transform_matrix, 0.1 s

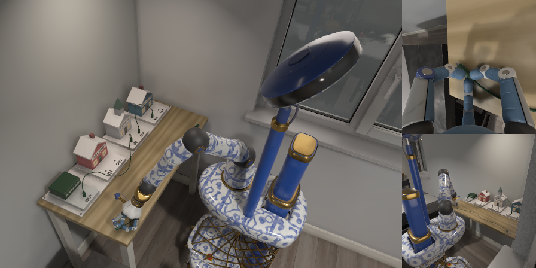R 419 452 5, 26 49 -83, -38 -74 -56, 10, tips 0 -16 131, 10 5 132, -11 4 131. Base. Camera -134 962 1277, 29 -67 -68, -88 -47 9
matrix: 0.886 -0.381 0.263 0.419 -0.463 -0.735 0.495 0.452 0.005 -0.560 -0.828 0.005; gripper: 0.010; thumb: 0.000 -0.016 0.131; index: 0.010 0.005 0.132; middle: -0.011 0.004 0.131
base: 0.000 0.000 0.000

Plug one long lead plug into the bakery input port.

matrix: 0.886 -0.381 0.264 0.420 -0.463 -0.737 0.492 0.452 0.007 -0.559 -0.829 0.011; gripper: 0.000; thumb: 0.000 -0.014 0.130; index: 0.005 0.004 0.129; middle: -0.008 0.005 0.130
